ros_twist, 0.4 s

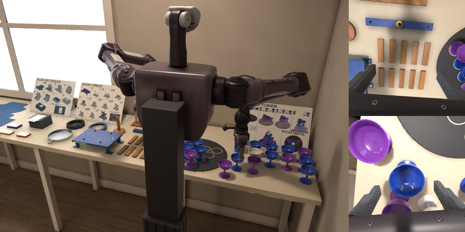R 387 -243 113, 0 1 -100, 94 34 0, 96. L 531 354 266, 0 0 -100, 0 -100 0, 110. Base. Camera -888 -314 877, 86 30 -41, 33 -94 -1

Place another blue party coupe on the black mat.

right_twist: {linear: {x: -0.002, y: 0.002, z: -0.080}, angular: {x: 0.00, y: -0.01, z: 0.00}}
right_gripper: {position: 0.066}
left_twist: {linear: {x: 0.001, y: 0.000, z: -0.001}, angular: {x: 0.00, y: 0.00, z: 0.00}}
left_gripper: {position: 0.110}
cmd_vel: {linear: {x: 0.000, y: 0.000}, angular: {z: 0.000}}
